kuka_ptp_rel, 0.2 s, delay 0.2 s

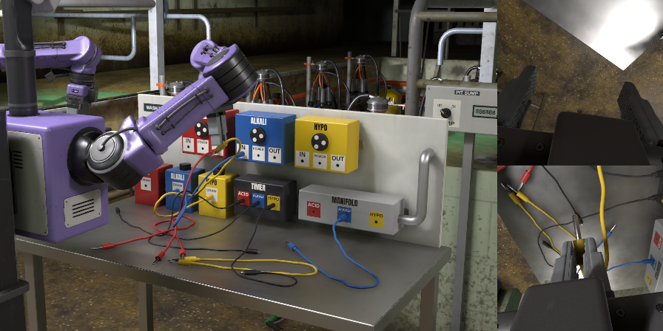R joints 143 43 55 101 -20 -116 -6, 473 -229 281, 0 -14 -99, 100 0 0, 12. L joints 139 48 62 105 -16 -125 28, 442 232 282, -6 13 -99, -91 -42 0, 94. Torso joints 669. Base. Camera -1001 -1210 610, 83 51 -22, 52 -86 0

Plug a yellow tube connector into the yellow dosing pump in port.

R: PTP_REL {A1 0.14, A2 4.35, A3 -1.74, A4 -1.68, A5 -3.31, A6 6.35, A7 5.58}
R: GRIP(0.1)
